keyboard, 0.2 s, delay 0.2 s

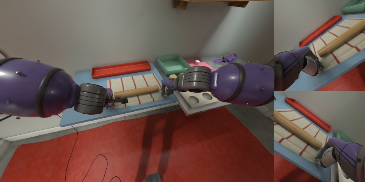R 148 384 315, 0 100 0, -23 0 97, 0, tips 15 39 125, 21 49 125, 4 48 125, -13 47 122. L -125 384 249, 0 100 0, 23 0 -97, 0, tips 15 -40 125, 22 -51 126, 3 -48 125, -13 -47 121. Base. Camera 399, 0 75 67, 100 0 0

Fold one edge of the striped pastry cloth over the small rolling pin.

R> d2 r2 s7 k2 L> d3 r3 s7 k2 l1
